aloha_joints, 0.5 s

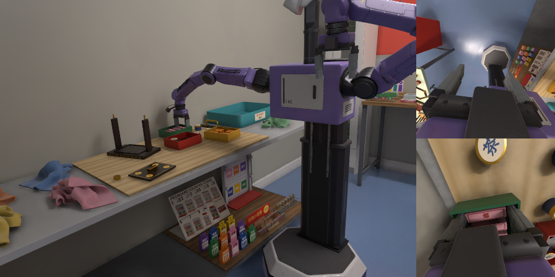R joints 123 65 -63 49 56 -74 105, 149 -827 50, 0 0 -100, -1 100 0, 94. L joints 159 59 62 115 4 -135 104, 350 240 409, 0 0 -100, 0 -100 0, 94. Torso joints 732. Base. Camera 1309 660 510, -65 -70 -28, -72 69 -8
[2.776, 1.025, 1.075, 1.999, 0.073, -2.361, 1.815, 1.00, 2.155, 1.128, -1.103, 0.850, 0.985, -1.291, 1.830, 1.00, 0.732, 0.000, 0.000, 0.000]

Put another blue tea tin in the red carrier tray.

[2.777, 1.027, 1.075, 2.000, 0.073, -2.362, 1.815, 1.00, 2.249, 1.077, -1.223, 0.911, 1.019, -1.323, 1.764, 0.99, 0.732, 0.000, 0.000, 0.000]
